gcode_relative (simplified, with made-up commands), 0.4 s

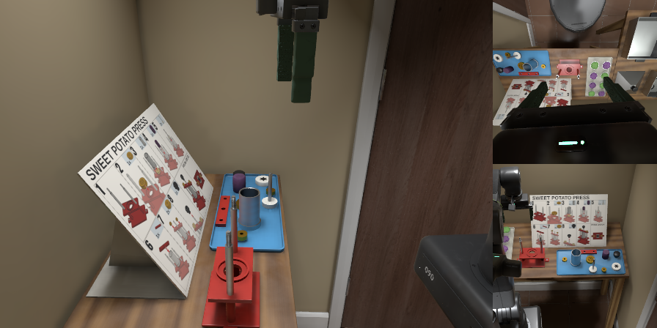R 434 -64 414, 0 0 -100, 0 100 0, 110. Base. Camera 512 359 498, -4 -90 -43, -100 5 0

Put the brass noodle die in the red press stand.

G91 G1 X5.8 Y-46.0 Z-34.5 A0.0 B0.0 C-5.3 S70.0
M100 (base) 0.3 -0.3 0.0
